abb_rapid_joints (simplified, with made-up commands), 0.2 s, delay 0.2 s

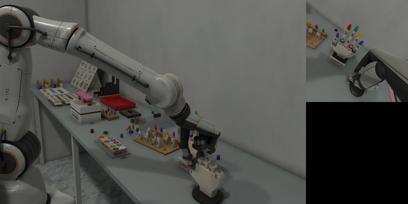R joints 56 2 117 25 36 -64, 429 -407 95, 1 -2 -100, 89 -46 2, 1, tips 19 51 175, 22 82 178, 9 64 89, -14 61 80, -31 59 72. Torso joints 354. Base. Camera -328 -705 508, 82 50 -26, 53 -85 2
MoveAbsJ [56.5,2.2,116.6,25.4,36.0,-63.8], v10, fine, tool0;
g_MoveTo 1.3;
Set_thumb [19.4,50.6,175.4];
Set_index [22.5,82.2,177.9];
Set_middle [9.4,64.1,88.6];
Set_ring [-14.3,60.8,79.6];
Set_little [-31.1,59.1,72.3];
Set_torso [353.7];
Set_base [0.0,0.0,0.0];

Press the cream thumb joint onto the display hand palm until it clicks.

MoveAbsJ [56.4,2.5,116.5,24.9,36.1,-63.4], v20, fine, tool0;
g_MoveTo 0.0;
Set_thumb [24.0,77.9,165.3];
Set_index [28.1,54.3,166.8];
Set_middle [9.3,64.3,88.7];
Set_ring [-14.7,60.9,79.5];
Set_little [-30.3,58.6,72.8];
Set_torso [352.9];
Set_base [0.0,0.1,0.0];
